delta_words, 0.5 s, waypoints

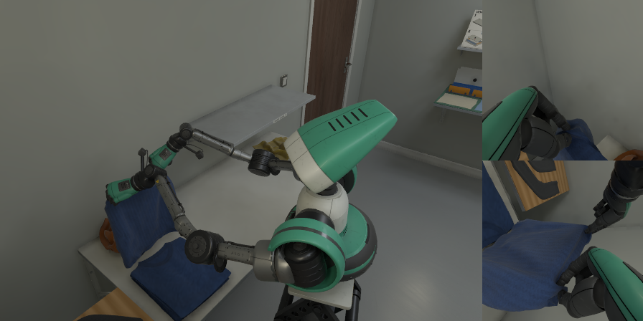R -354 772 1152, -44 81 38, -53 11 -84, 0, tips 9 43 122, 17 55 124, 6 45 63, -10 43 56, -22 42 51. L -482 771 996, -45 81 38, 84 24 49, 0, tips 11 -35 124, 17 -50 125, 7 -45 63, -10 -43 56, -22 -41 51. Base. Camera 1170, -1 53 85, 100 2 0

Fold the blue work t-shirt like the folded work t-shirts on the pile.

R right 13 down 38 near 11 tipaway 1t509519492i503480491m500499501r500500500l501500501 L right 13 down 37 near 11 tipaway 1 tipleft 1t506473489i506525487m500500500r500500500l501501501 B500500500
